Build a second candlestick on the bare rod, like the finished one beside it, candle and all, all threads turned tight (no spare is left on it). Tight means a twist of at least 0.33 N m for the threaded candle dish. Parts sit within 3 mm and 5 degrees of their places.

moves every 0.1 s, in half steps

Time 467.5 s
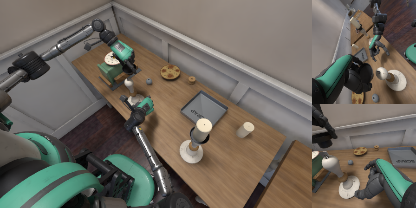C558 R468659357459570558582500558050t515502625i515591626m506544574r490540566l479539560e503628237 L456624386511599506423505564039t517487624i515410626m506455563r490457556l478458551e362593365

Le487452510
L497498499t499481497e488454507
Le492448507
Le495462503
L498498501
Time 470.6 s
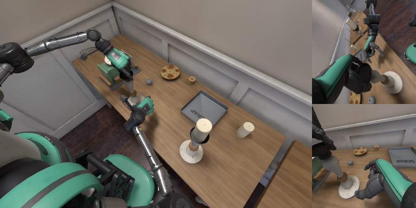C558 R468660357459570558582500558050t515502625i515591626m506544574r490540566l479539560e503628237 L451630381514599507423506564039t515487624i515410626m506455563r490457556l478458551e350583366

L500506500
L499506498501500502500
hold
L500498500500500500500
Lt500482497i502517500
hold
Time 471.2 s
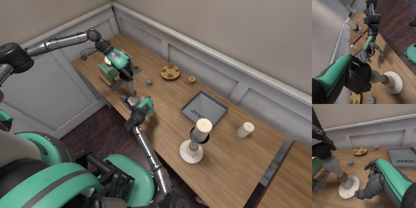C558 R468660357459570558582500558050t515502625i515591626m506544574r490540566l479539560e503628237 L451630381515599507423506564039t514486624i515411626m506455563r490457556l478458551e350584366

hold
hold
hold
R488520516 L500498500501500502500
R476544536
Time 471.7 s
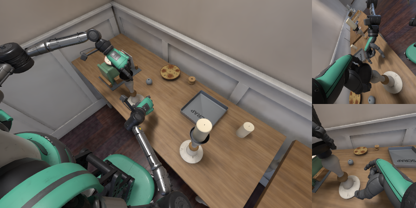C558 R467662359459570558582500558050t515502625i515591626m506544574r490540566l479539560e502629238 L451630380514599508423506564038t514487624i515411626m506455563r490457556l478458551e350584366

R461566554
R457574563
R458574560e445534558
R463564553e451524552
R472550541e461516540
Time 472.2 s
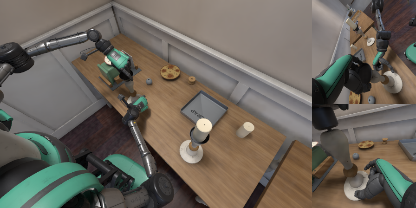C558 R457680373459571558582500558050t515502625i515591626m506544574r490540566l479539560e489638251 L451630381514599508423506564038t514487624i516411626m506455563r490457556l478458551e350584366

R482536529
R487528521
R488524516
R493514508
Lt502482497
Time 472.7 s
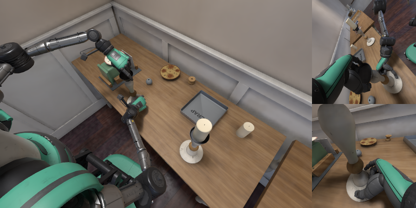C558 R455686377459571558582500558050t515502625i515591626m506544574r490540566l479539560e483640256 L451630381514599508423506564038t514487624i516411626m506455563r490457556l478458551e350583366

R500500500
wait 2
R499504498
R499510498
R500514500
R500514500
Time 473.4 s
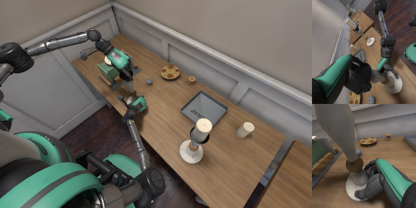C558 R455688377459570558582500558050t515502625i515591626m506544574r490540566l479539560e482641256 L451630381514599508423506564038t515487624i516411626m506455563r490457556l478458551e350583366

R499516498
R499518498i499500500
Rt499506500i499495500m500500499r500500499l500500499
Rt498511500i499490500m500500497r500500497l501500497
Rt498513500i499487500
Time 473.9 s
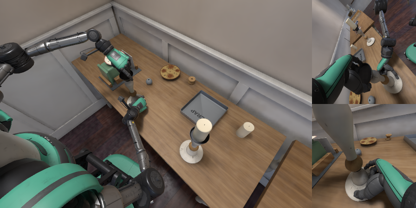C558 R455688377459570559582499558052t518501624i517593625m506544573r490540565l479539558e482641256 L451630380514599508423506564039t514487624i515411626m506455563r490457556l478458551e350584366

Ri499488501m500500497r500500497l501501497
Rt497508501i498491501m500500497r500500497l501501497 L498498501500504500500
R497518499t496505500i498493500m500500497r500500497 L498498501500524500500
R497522499t496504500i498494500m500500497r500501498l500501498 L499498503500550500500
R497524499t496503500i498495500m500500499l499501500 L501500506501582502500
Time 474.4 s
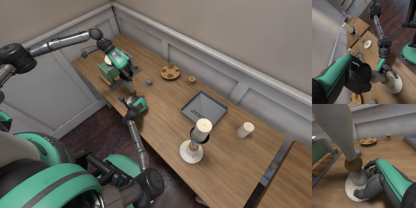C558 R455688378459570559582499558050t519503624i517592625m506544568r490540560l479540554e482641256 L451630380515599506435506576039t514487624i515411626m506455563r490457556l478458551e355585366

R497526499i498496500m500500501r500501500l500500501 L502498508499604503500
Rt496502500m500500502r500500502l500499502 L503498505498598501500
Ri497497500m500500503 L503496505498576501500
R496526497t495502500r500500502l500500502 L500496504500542500500
R496526497m500500502r499500502 L499496503501516502500
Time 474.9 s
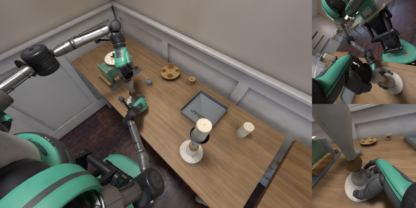C558 R455689378459569559582499558052t521501624i518593625m506544570r491541562l479540556e481641256 L452631381515599494498507600039t516487624i516412626m506455563r490457556l478458551e382584361

Rm500500502l500500502
Ri497497501
R496528497r500500501 L499500503500500500500
Rt494502500m500500501
hold
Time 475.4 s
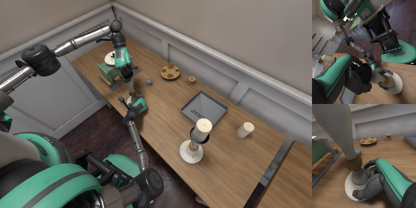C558 R455689378459569560582498558054t522501624i518595625m506543573r490541564l478540558e481642256 L452631380515599494500506600039t515488624i515412626m506455563r490457556l478458551e382584360

hold
L499498503500496500500t501483498i501512501
R499526498t494507501i497491501m500500499 L499498503500488500500t500493500i500505501
R499528498i497490501m500500497r500500498l501500498 L499498503500466500500t500501500i499500500
Rt494508501r500500497 L501500502501442502500i500499500
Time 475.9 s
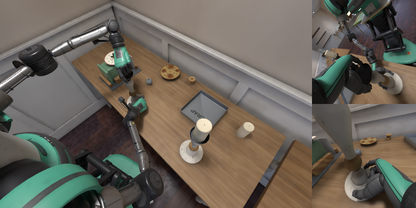C558 R455689378459569560582498558054t522501624i519595625m506544571r490541563l479540557e481642256 L452630380515599496485506599042t514490624i515411626m506455563r490457556l478458551e378585362

Rt493510501i496488501m500500497l501501498 L501500502501414506500t501501500i500499500e393508525
Rt494513500i497485500m500500497r500500497l500500498 L503500501501396511500t501501500i500498500
Rt494514500i497484500m500500497l500500498 L503502501498386513500t501502500i500497500
Rt494516500i497482500m500500497r500501497l500501498 L504504503495384512500t500502500i500497500e410482507
R497530499t493514501i497484501m500500497r500501497l501501498 L505502502491388509500t500502500i500499500
